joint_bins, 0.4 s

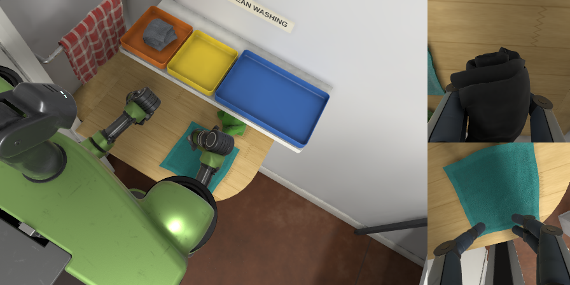R joints -6 -8 126 39 -101 121, 400 -119 148, 0 0 -100, -21 -98 0, 45, tips 0 -32 146, 12 30 147, -12 30 147. L joints -18 -5 113 -42 -108 -86, 439 182 89, 11 -2 -99, 5 100 -1, 16, tips 0 17 146, 12 -16 147, -12 -17 147. Torso joints 678. Base. Camera 15 -260 1284, 37 9 -93, 50 -86 11

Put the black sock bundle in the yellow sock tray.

128 128 128 128 128 128 90 128 128 128 128 128 128 128 128 128 121 122 143 125 128 125 27 128 128 128 128 128 128 128 128 128 128 128 128 128
